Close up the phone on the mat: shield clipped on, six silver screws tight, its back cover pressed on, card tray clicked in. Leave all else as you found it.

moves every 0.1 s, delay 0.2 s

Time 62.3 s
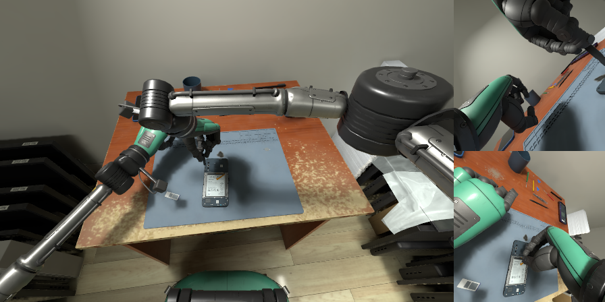C552 R486598323509597477543517589000t516536625i521547622m504552623r491533567l481534562e554538298 L462606350525564573463576446011t517471606i518435608m507456574r490460566l479461560e402586228 E500544

R501499500500515500500e492490500
R501499500500515500500e492486501
R501500500500515500500e493488501
R501500501500515500500
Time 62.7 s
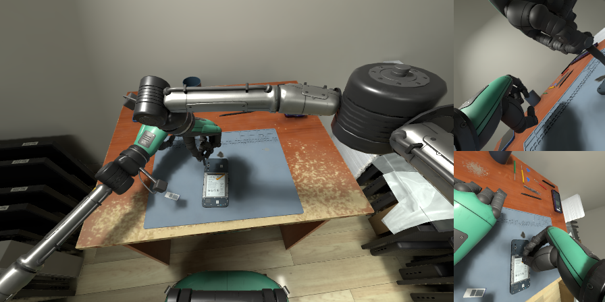C552 R486598323504597476561517578000t516536625i521547622m504552623r491533567l481534562e551536298 L462606350525564573463576447011t517471606i518435608m507456574r490460566l479461560e402586228 E500544

R501499501500514500500e494494500
R501500500499512500500
R500499500500508500500e496493500
R500499500500505500500
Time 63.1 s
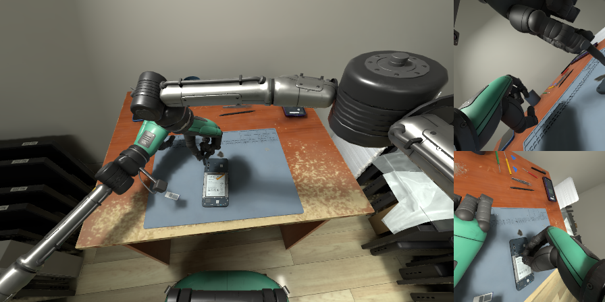C552 R486598323500597475573517566000t516536625i521547622m504552623r491533567l481534562e549533298 L462605350525564573463576447011t517471606i518435608m507456574r490460566l479461560e402586228 E500544

R500499500
hold
hold
hold
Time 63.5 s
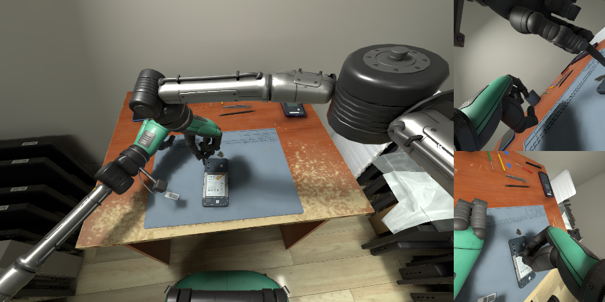C552 R486598323499597475576517563000t516536625i521547622m504552623r491533567l481534562e548532298 L462605350525564573463576447011t517471606i518435608m507456574r490460566l479461560e402586228 E500544

R501500500500503500500
R502500500500506500500
R502500500500510500500
R501500500500513500500
R501500500500515500500
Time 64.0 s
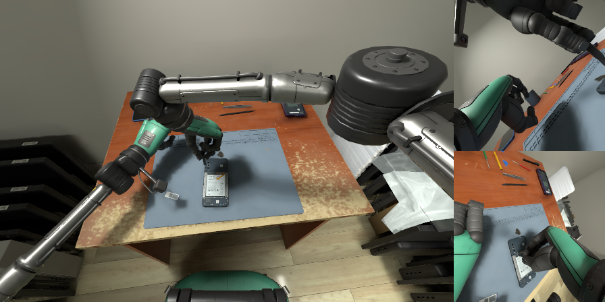C552 R486598323497597475580517557000t516536625i521547622m504552623r491533567l481534562e548533298 L462605350525564573463576447011t517471606i518435608m507456574r490460566l479461560e402586228 E500544

R501500500500515500500
R502500499500515500500
R502500499500515500500e499501499
R502499499500515500500
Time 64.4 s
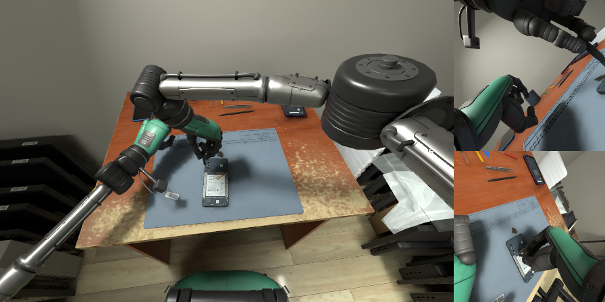C552 R487598323491597477591517537000t516536625i521547622m504552623r491533567l481534562e546535297 L462605350525564573463576447011t517471606i518435608m507456574r490460566l479461560e402586228 E500544

R501499500500514500500
R501500500499511500500
R501500500499508500500
R500500500500505500500
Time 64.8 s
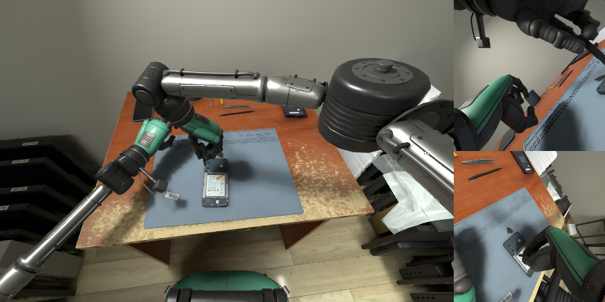C552 R487598323487597479596517521000t516536625i521547622m504552623r491533567l481534562e546536297 L462605350525564573463576447011t517471606i518435608m507456574r490460566l479461560e402586228 E500544

hold
hold
R500499499
hold
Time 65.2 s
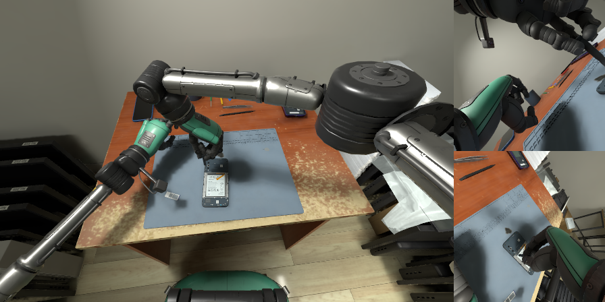C552 R487598323486597479597517517000t516536625i521547622m504552623r491533567l481534562e545536297 L462605350525564573463576447011t517471606i518435608m507456574r490460566l479461560e402586228 E500544

hold
R500497500
R503497504500497500500
R507497510500493500500
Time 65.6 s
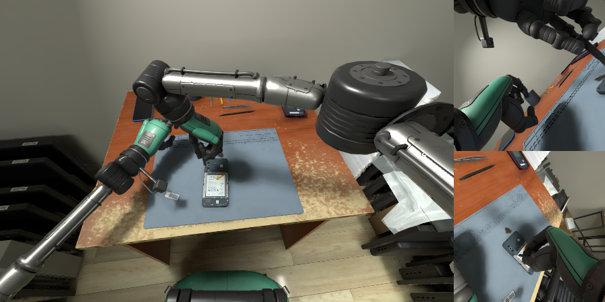C552 R487598323486597479597517517000t516536625i521547622m504552623r491533567l481534562e545536297 L462605350525564573463576447011t517471606i518435608m507456574r490460566l479461560e402586228 E500544

R512499519500487500500e507489502
R517499528500481500500e510481503
R520499534501476500500e513481503
R522500535501475500500e516488502
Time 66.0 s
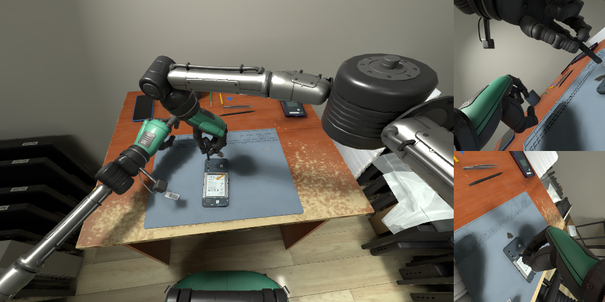C552 R492597332491597476591517537000t516536625i521547622m504552623r491533567l481534562e548532298 L462606350525564573463576447011t517471606i518435608m507456574r490460566l479461560e402586228 E500544

R522500535501475500500e517492501
R522499534500475500500e517493501
R521499534500475500500e518498500
R521500534501475500500
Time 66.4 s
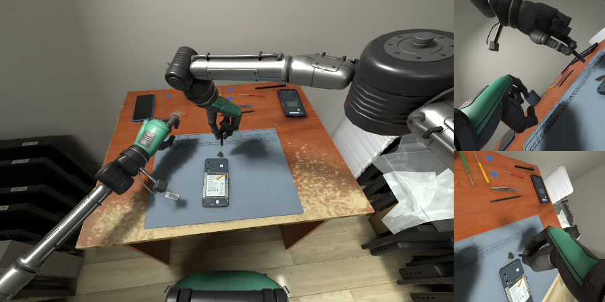C552 R500597344499597475576517563000t516536625i521547622m504552623r491533567l481534562e554528298 L462605350525564573463576447011t517471606i518435608m507456574r490460566l479461560e402586228 E500544

R519500530501478500500
R515500523501482500500
R510501514500488500500
R505503506
